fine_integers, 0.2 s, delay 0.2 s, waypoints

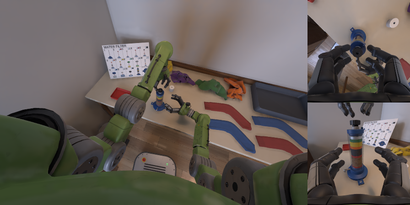R 526 -39 134, 43 90 0, 90 -43 0, 78, tips 18 -47 147, 18 47 147, -18 47 147, -18 -47 147. L 562 43 248, 0 0 -100, 63 -78 -1, 39, tips 18 27 147, 18 -28 147, -18 -28 147, -18 27 147. Base. Camera 101 10 789, 52 9 -85, 16 -99 0
52550,-3921,13370,-15235,-9665,-15290,7830,1842,-4716,14684,1842,4714,14658,-1842,4711,14658,-1842,-4709,14659,56227,4310,24839,-29582,-10406,40,3901,1842,2736,14679,1842,-2766,14676,-1842,-2764,14675,-1842,2728,14677,0,0,0

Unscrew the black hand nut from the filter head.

52561,-3933,13355,-15238,-9670,-15288,7836,1842,-4717,14684,1842,4623,14678,-1842,4723,14660,-1842,-4724,14660,55210,3972,23327,-30374,-8067,72,1216,1842,1026,14256,1842,-504,14049,-1842,-503,14048,-1842,469,14051,-17,57,-4
